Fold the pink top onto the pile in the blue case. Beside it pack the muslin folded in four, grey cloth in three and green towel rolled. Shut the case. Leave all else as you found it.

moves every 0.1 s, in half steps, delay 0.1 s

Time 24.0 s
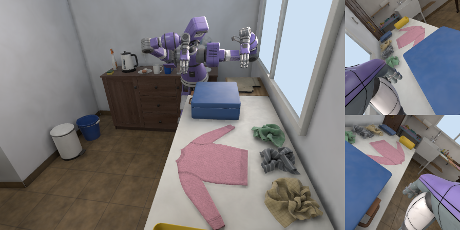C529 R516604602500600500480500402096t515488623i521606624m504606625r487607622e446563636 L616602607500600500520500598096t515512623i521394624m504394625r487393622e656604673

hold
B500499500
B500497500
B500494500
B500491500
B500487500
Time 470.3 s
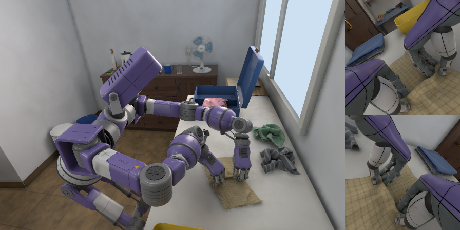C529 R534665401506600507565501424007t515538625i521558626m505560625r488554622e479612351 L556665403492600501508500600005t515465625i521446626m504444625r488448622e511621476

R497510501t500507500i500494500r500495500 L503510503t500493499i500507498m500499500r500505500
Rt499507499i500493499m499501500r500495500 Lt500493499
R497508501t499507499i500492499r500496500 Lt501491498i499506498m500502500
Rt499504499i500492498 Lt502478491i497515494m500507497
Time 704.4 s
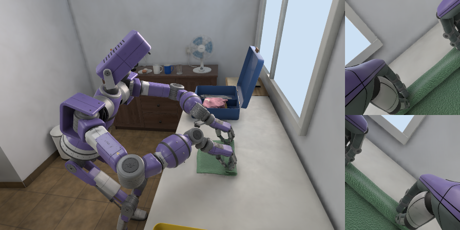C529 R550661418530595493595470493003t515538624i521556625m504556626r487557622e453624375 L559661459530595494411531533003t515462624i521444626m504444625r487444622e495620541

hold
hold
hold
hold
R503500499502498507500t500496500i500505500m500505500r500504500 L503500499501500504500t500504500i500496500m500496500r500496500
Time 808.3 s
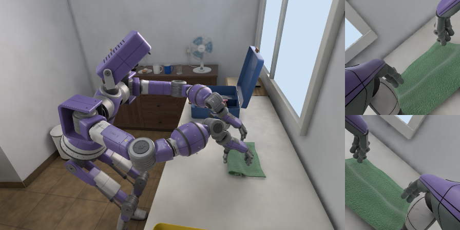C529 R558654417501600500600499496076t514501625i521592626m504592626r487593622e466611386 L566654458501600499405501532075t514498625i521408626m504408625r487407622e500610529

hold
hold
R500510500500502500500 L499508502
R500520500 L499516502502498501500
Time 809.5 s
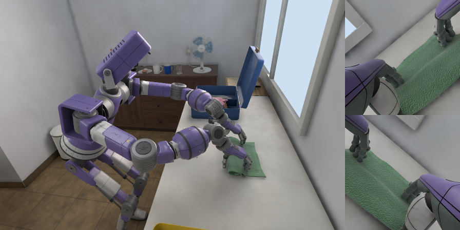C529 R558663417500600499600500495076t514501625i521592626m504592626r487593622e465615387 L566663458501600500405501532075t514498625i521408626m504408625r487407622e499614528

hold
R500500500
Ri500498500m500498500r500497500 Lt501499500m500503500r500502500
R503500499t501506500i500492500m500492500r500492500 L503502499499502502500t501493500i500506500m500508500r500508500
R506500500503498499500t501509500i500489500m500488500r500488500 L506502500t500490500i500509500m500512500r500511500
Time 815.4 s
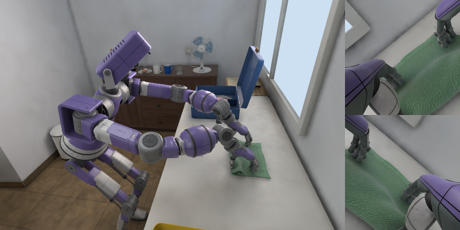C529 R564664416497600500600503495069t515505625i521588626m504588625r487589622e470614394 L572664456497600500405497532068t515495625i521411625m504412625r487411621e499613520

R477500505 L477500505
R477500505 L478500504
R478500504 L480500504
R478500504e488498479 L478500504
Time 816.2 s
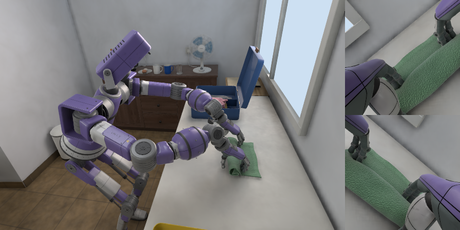C529 R555664418497600500600503495069t515505625i521588626m504589625r487589622e464615385 L563664458497600500405497532068t515495625i521411625m504411625r487411621e499614529

R478500504500500500500 L478502504
R480500504 L480500504
R489500503
R496500501
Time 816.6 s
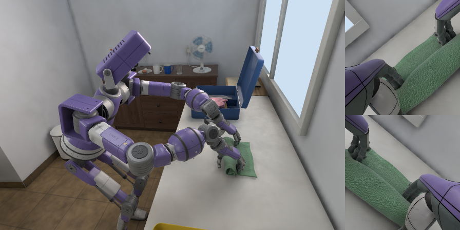C529 R551664419498600500600502495069t515505625i521588626m504589625r487589622e462615382 L559664459497600500405498532068t515495625i521411625m504411625r487411621e498614533

hold
hold
R502492501t500503500i500498500m500497500r500497500 L503492499t500498500i500502500m500503500r500503500
R504484501t500508500i500493500m500492500r500492500 L505484497503500499500t500492500i500508500m500508500r500509500
R506478500t500512500i500489500m500488500r500488500 L505480497t500489500i500512500m500512500r500512500
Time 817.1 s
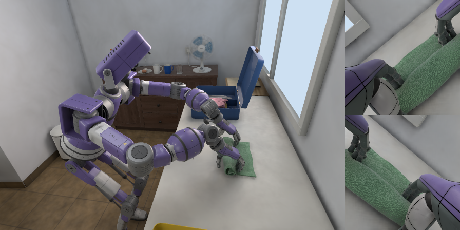C529 R551663419497600500600503495066t515506625i521587626m504587625r487587622e462615383 L559663459497600500405497532066t515494625i521413625m504413625r487413621e498613532

R507480498t500511500i500489500m500488500r500488500 L507480498t500489500i500512500m500512500r500512500
R511484499t500510500i500488500m500489500r500489500 L509482499t500490500i500512500m500511500r500511500
R513486498t500508500i500494500m500494500r500495500 L511486497t500491500i500505500m500505500r500505500
R513488498t500503500i500495500m500496500r500496500 L514488496t500497500i500504500m500504500r500503500
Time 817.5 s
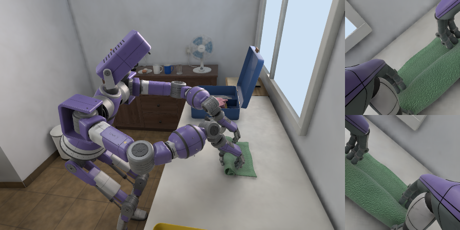C529 R553659418497600500600503495040t515519625i521574626m504573626r487574622e463613383 L560659459498600501405497532040t515482625i521426626m504427625r487427622e499612531

R514488496501500498500t500503500 L514488496498500499500t500497500
R513488498t500511497i499491498m500495498r500493500 L513488498t501489497i500509498m500505499r500507500
R513486498t500502500i500499500m501500500r500499500 L513488498t502477493i500514496m500508497r500507500
R513486498i500502500m500501500 L515486498501500498500t500501500i500498500m500499500r500499500
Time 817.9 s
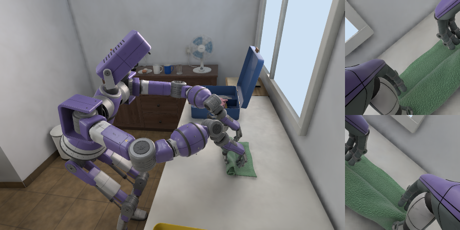C529 R556656418498600501600502495023t515528623i521565625m504567624r487567622e465612385 L564656458498600500405498532022t516471623i521435624m504433625r487433622e499610529

R514490496 L514488496i500493502
R516494497 L514494496
R516500497499500497500 L516502497
R516502497 L518504497
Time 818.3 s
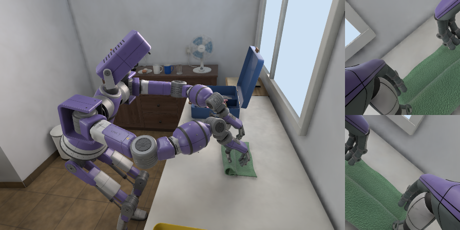C529 R559655417498600501600502495030t515525625i521569625m504569625r487569622e467611388 L567655457499600501405498532028t515475624i521431625m504431625r487430622e500610526

R516504495 L516504497499500497500
R518504495 L516502497
R517504499501500498500 L516504497
R516502497 L518504495
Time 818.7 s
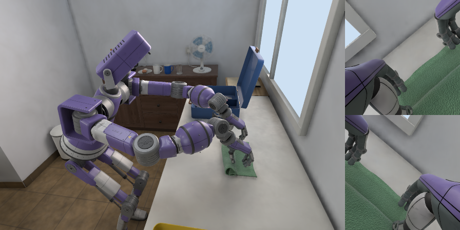C529 R563655416499600500600501495030t515525625i521569625m504569625r487569622e469611391 L570655457499600500405499532029t515475624i521431626m504431625r487430622e500610523

R516502497499500497500 L516502495501500498500
R516502497 L516502497
R516504497 L516502497499500497500
R516504497501500498500 L518504497499500497500
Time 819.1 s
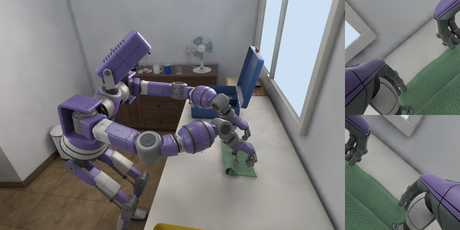C529 R566656415500600500600500495030t515525625i521569625m504569625r487569622e470610394 L574656456500600501405500532029t515475624i521431626m504431625r487430622e500610519

R516504497 L516504497
R516504497499500497500 L516504497501500498500
R516502497499500497500 L516502497
R511502497 L511502499499500497500
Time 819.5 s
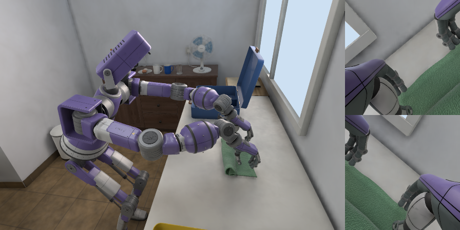C529 R569657415501600500600499496030t515525625i521569625m504569625r487569622e472610398 L577657455501600500405501532029t515475624i521431626m504431625r487430622e500610516

R504500499
hold
hold
R503510499 L504510499
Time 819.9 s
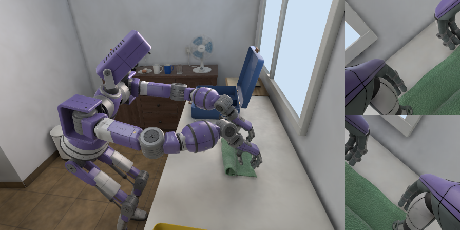C529 R570657415502600500600498495030t515525625i521569625m504569625r487569622e472610398 L578657455502600500405502532029t515475624i521431626m504431625r487430622e500610516

R507520498 L507518498
R509526497 L509524497
R509522497 L509522499
R504518499 L505518497
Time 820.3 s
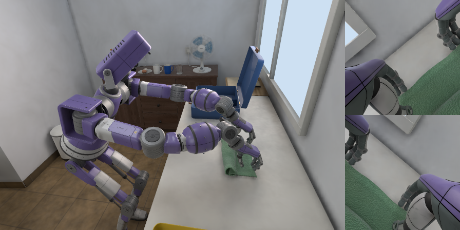C529 R572661414502600500600498495030t515525625i521569625m504569625r487569622e473611402 L579661455502600500405502532029t515475624i521431626m504431625r487430622e499611513

R502514501 L502514501
R500512500 L500512500
R500510500 L500510500
R500506500 L500506500
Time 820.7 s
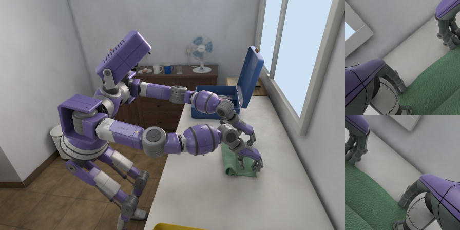C529 R572663414502600500600498495030t515525625i521569625m504569625r487569622e473613402 L580663455502600500405502532029t515475624i521431626m504431625r487430622e499613512

hold
hold
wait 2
R500502500 L500502500
R500506500 L500506500
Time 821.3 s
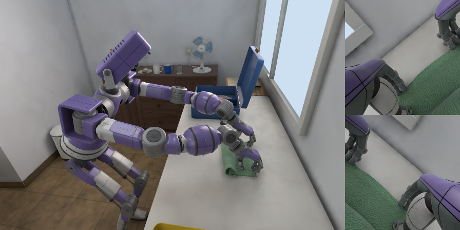C529 R572664414502600500600498495030t515525625i521569625m504569625r487569622e473613403 L580664455502600500405502532029t515475624i521431626m504431625r487430622e499613512

R500508500 L500508500
R500508500 L500508500
R500510500t500499500 L500510500
Lt500501501
Li500499500
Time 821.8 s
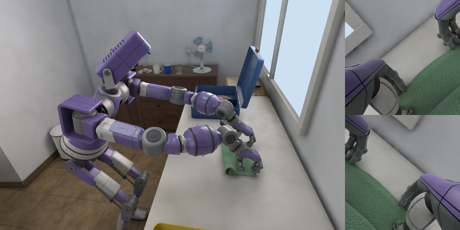C529 R572665414502600500600498495029t515525624i521569625m504569625r487569622e473613403 L580664455503600499405503532029t515475624i521431625m504431625r487430622e499613512

hold
Lt500502500
Rt500498500
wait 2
L500510500
Rt500503500i500495500m500496500r500495500 Lt500496500i500505500m500505500r500505500
hold
Rt500503500i500495500m500496500r500495500 Li500505500m500505500r500505500
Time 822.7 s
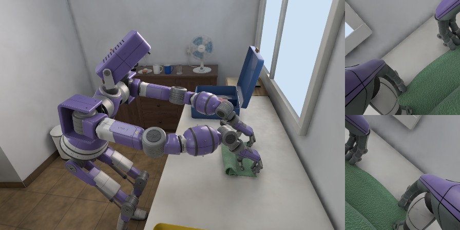C529 R572665414502600500600498495027t515525624i521567625m504567625r487567622e473613403 L580664455503600499405503532026t515474624i521433626m504433625r487433622e499613512

Rt500504500i500495500m500496500r500494500 Lt500496500i500505500m500505500r500505500
R503510499i500495500m500496500 Lt500496500i500505500r500505500
Rt501504500i500495500m500496500r500494500 Lt500496500i500506500m500505500r500505500
R501510498t501504500i500495500m500496500r500494500 L502512501t500496500i500506500m500505500r500505500
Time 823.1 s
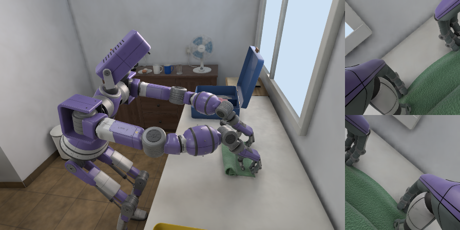C529 R572665414502600500600498495018t514528624i521561625m504562625r487560622e473613403 L580664454503600499405503532016t514470624i521439626m504439625r487439622e499613512

Rt501504500i500495500m500496500r500494500 Lt501496500i500506500m500505500r500505500
Rt501504500i500494500m500496500r500494500 Lt501495500i500506500m500505500r500505500
R501510498500500500500t500504500i500494499m500496500r500494500 L501510503t500495500i500506500m500506500r500505500
Rt500504500i500494499m500496500r500494500 Lt500495500i500506499m500506500r500506500
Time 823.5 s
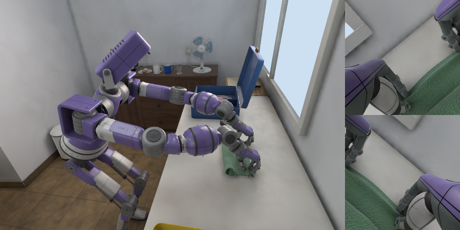C529 R572665414502600500600498496008t515533624i521554625m504556625r487552622e473613403 L580664454503600499405503532006t515466625i521447626m504444626r487446622e499613511

Rt500505500i500495499m500496500 Lt500494499i500507498m500506499r500506500
Rt500505500i500496500m500496500 Lt500498499m500507499r500505500
Rt500501500i500495499m500495500 Li500502499m500507499
R501510496m500495500 Lt501484495i499509496m501505497
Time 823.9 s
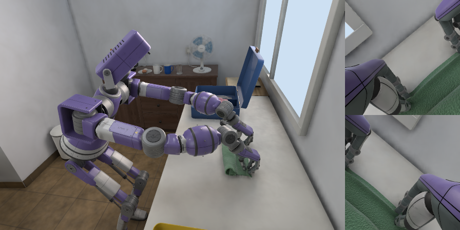C529 R572664414502600500600498496003t515534625i522551626m504552625r487548622e473613403 L580664454503600499405503532003t516467625i521449626m504449626r487453622e499613512

Ri499498499m500494500 Lt503471489i498516493m501507495
R501510498t501511497i499495498m501498498 Lt504461481i497522489m501509493
Rt502525491i498487494m501495496 Lm501508495
Rt504537483i498480490m501492494 L500510500i496523489
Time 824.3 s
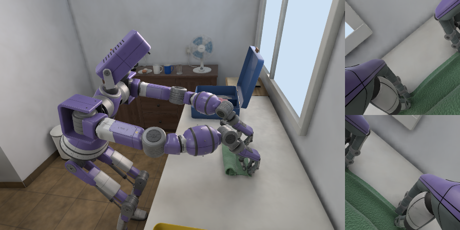C529 R572664415502600500600498496002t515534625i521550625m504551625r487548622e473613403 L580664455503600499405503532000t516464624i522449626m504452624r487453622e499613512

Rt505539481i498478489m501490494
Lt503463481m500508496
hold
Rm500488494 Li497524488
Lm499508496
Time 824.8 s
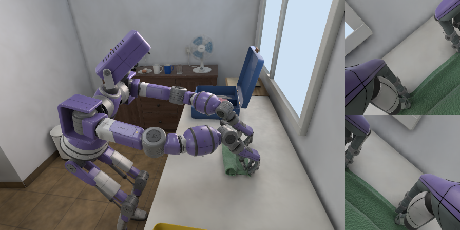C529 R572665414502600500600498496000t515536625i521550626m505552625r487548622e473613403 L580664454503600499405503532000t517464625i522449626m506452624r487453622e499613512

Ri498477489
Li497524488
Rt505538481 L501512503t504462481
R501510498m502489495 Lm500508496
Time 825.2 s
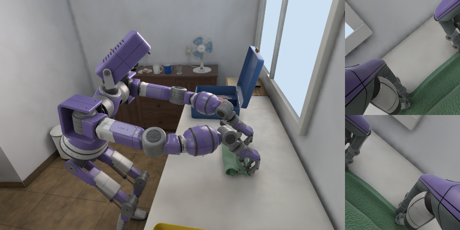C529 R572665414503600500600497496000t515535625i521549625m503550625r487548622e473613403 L580664454503600499405503532000t516464625i521449626m505452624r487453622e499613512

hold
hold
Rt505539480i498478488 Lm502507496
hold
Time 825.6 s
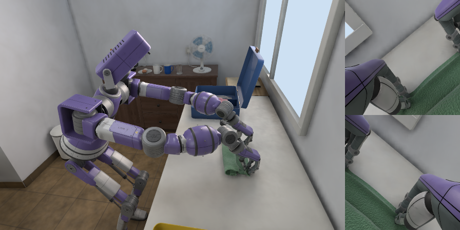C529 R572664414503600500600497496000t515536625i521549625m503550625r487548622e473613403 L580664454503600499405503532000t516463625i522449626m503454623r487453622e499613512

L502510501
R501512498 Lm500508496
hold
R501510498
